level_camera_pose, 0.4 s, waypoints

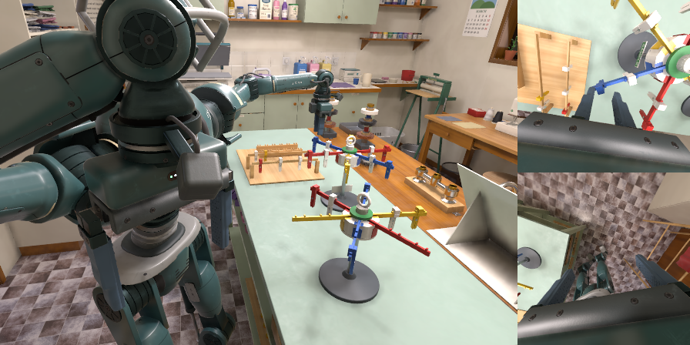R -81 221 247, 0 100 0, -70 0 -72, 110. L 255 402 1241, 0 100 -1, 19 -1 -98, 32. Base. Camera 1511, 1 44 90, 100 -3 0
R480555312500600500430500428110 L564600560500600499519499402032 B500500500

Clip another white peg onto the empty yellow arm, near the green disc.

L556608581500600500520500402032
